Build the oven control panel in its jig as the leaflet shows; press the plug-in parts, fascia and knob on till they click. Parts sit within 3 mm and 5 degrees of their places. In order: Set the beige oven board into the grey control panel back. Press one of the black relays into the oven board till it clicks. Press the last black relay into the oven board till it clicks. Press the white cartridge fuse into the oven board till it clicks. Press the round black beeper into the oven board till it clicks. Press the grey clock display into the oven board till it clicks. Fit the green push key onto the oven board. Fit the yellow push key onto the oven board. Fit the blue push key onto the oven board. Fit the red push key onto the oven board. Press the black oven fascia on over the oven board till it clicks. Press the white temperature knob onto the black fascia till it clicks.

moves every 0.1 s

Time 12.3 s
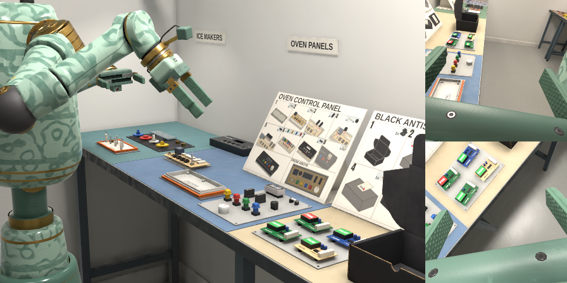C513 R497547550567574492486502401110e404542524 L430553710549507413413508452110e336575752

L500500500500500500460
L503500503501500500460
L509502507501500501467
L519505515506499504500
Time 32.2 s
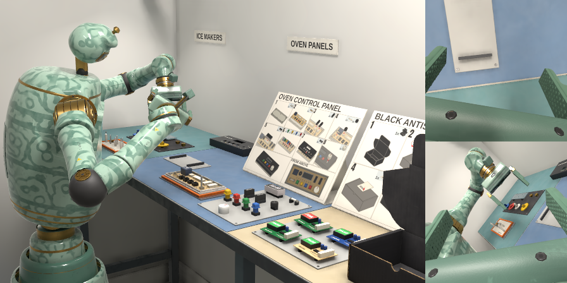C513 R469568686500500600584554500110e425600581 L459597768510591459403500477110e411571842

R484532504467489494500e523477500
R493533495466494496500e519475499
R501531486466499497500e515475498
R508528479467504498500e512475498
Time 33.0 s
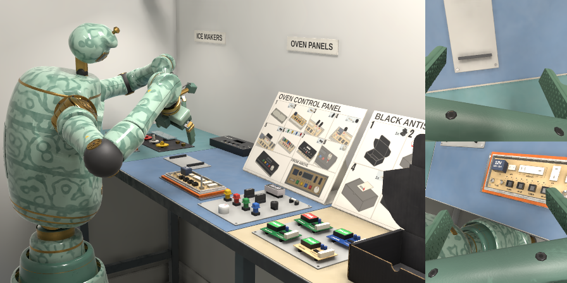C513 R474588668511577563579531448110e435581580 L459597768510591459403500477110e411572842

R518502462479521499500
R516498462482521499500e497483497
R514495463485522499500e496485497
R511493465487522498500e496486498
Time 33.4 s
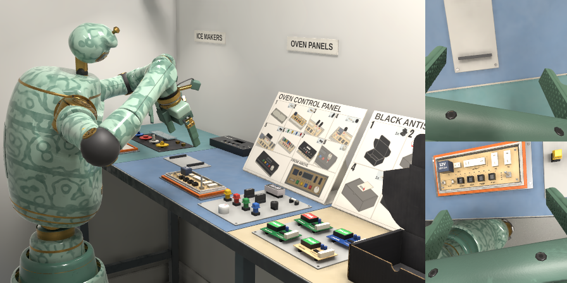C513 R480587654526588540562516423110e434574579 L459597768510591459403500477110e410572842

R509491468489521498500e496490497
R507490471492519498500e496489499
R504490474494518499500e496492498
R503491477495516499500e497493499
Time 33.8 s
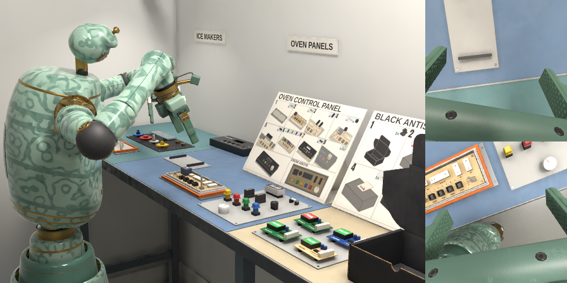C513 R483583641538591518534504406110e432570578 L459597768510591459403500477110e411572842

R502492481496514499500
R501493485497512498500
R500495488498509499500
R500496492499507499500
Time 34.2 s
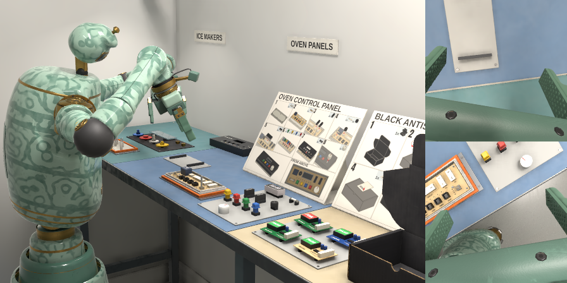C513 R484580635541591508519500402110e431568577 L459597768510591459403500477110e410572842

R500497495
R499498498500502500500
hold
R500500500
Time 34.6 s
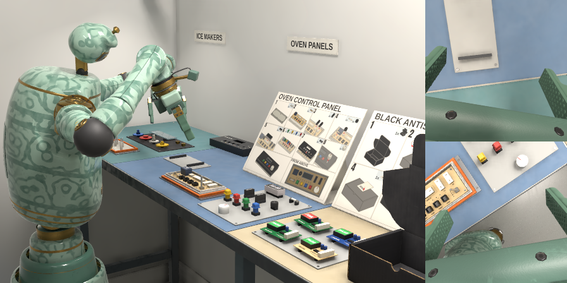C513 R484580634541591507516500401110e431568577 L459597768510591459403500477110e410572842

hold
hold
R504503501
R510507502500502500460
R522514504500510500460
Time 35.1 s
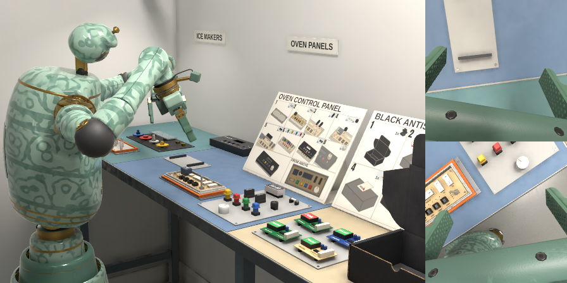C513 R486581634541591507515500401098e432569578 L459597768510591459403500477110e410571842

R534521506500521500465
R543527507500529500500e538507520
R546530508500533500500e539502524
R547530507500535500500e538496527
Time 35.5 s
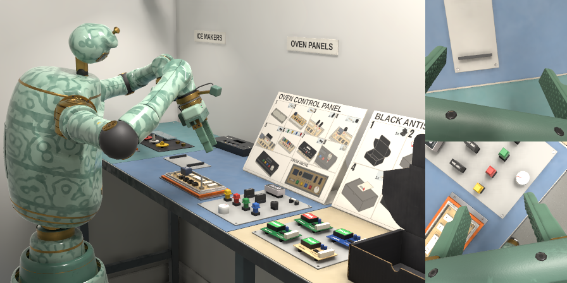C513 R500590636541591494485500401063e446571585 L459597768510591459403500477110e411572842

R547530507500535499500e537495530
R546530508500535499500e536494533
R545531508500535500500e536493538
R544530508500533499500e533494539
